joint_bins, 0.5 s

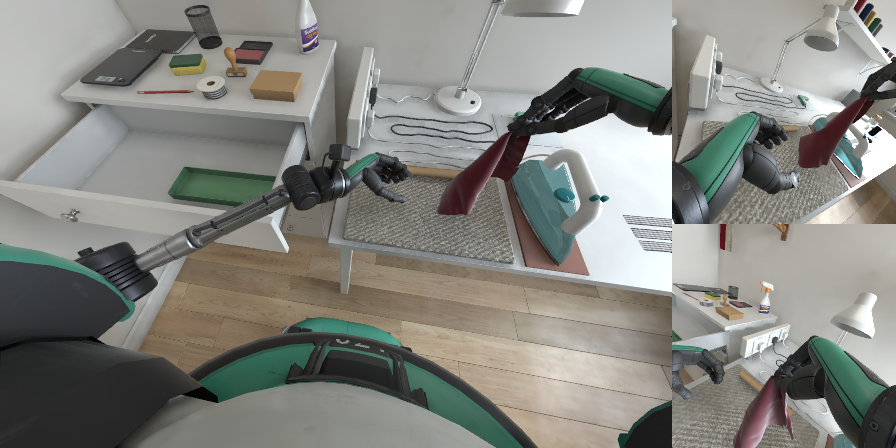R joints 11 72 3 119 96 -45 6, 492 -230 280, 15 51 -85, 88 33 35, 0, tips 17 43 124, 21 53 126, 4 45 124, -13 47 122, -27 49 109. L joints 29 38 -50 116 39 -28 76, 451 -66 150, -6 -90 -44, -100 8 -1, 50, tips 15 -14 124, 21 -79 126, 4 -80 125, -13 -80 122, -27 -81 109. Torso joints 240. Base. Camera 126 12 533, 48 10 -87, 17 -99 -2

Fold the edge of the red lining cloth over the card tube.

128 128 128 128 128 128 128 0 128 128 128 128 128 128 128 128 128 128 128 128 128 128 128 128 128 128 128 128 128 128 133 128 128 128 128 128 128 128 128 128 128 128 128 128 128 128 128 128 128 128
